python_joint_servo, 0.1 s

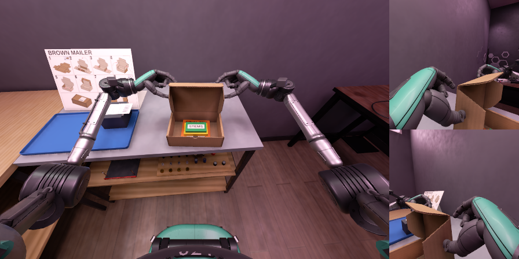R joints 48 31 -23 72 118 -58 -33, 615 -112 996, -6 87 -49, 74 37 57, 33, tips 14 14 124, 15 80 125, 6 43 74, -10 40 66, -21 39 60. L joints 47 22 -14 69 106 -66 -32, 619 98 995, -8 -87 -49, -72 39 -58, 33, tips 14 -13 125, 15 -79 125, 6 -44 75, -10 -40 66, -22 -40 60. Torso joints 237. Base. Head 0 41. Camera 142 0 1286, 66 0 -75, 0 -100 0
right.servo_j([0.831, 0.537, -0.406, 1.256, 2.060, -1.019, -0.569])
right.gripper.move(0.033)
right.move_thumb(0.014, 0.014, 0.124)
right.move_index(0.015, 0.080, 0.125)
right.move_middle(0.006, 0.043, 0.074)
right.move_ring(-0.010, 0.040, 0.066)
right.move_little(-0.021, 0.039, 0.060)
left.servo_j([0.827, 0.378, -0.237, 1.199, 1.855, -1.153, -0.551])
left.gripper.move(0.033)
left.move_thumb(0.014, -0.013, 0.125)
left.move_index(0.015, -0.079, 0.125)
left.move_middle(0.006, -0.044, 0.075)
left.move_ring(-0.010, -0.040, 0.066)
left.move_little(-0.022, -0.040, 0.060)
torso.move(0.237)
base.move(0.000, 0.000, 0.000)
head.move(0.000, 0.720)

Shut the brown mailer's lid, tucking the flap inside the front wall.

right.servo_j([0.728, 0.587, -0.383, 1.438, 2.031, -0.954, -0.593])
right.gripper.move(0.032)
right.move_thumb(0.015, 0.015, 0.124)
left.servo_j([0.720, 0.431, -0.242, 1.393, 1.849, -1.092, -0.567])
left.gripper.move(0.032)
left.move_thumb(0.015, -0.014, 0.125)
left.move_index(0.015, -0.079, 0.126)
left.move_middle(0.006, -0.043, 0.075)
left.move_little(-0.021, -0.040, 0.060)
head.move(0.001, 0.720)
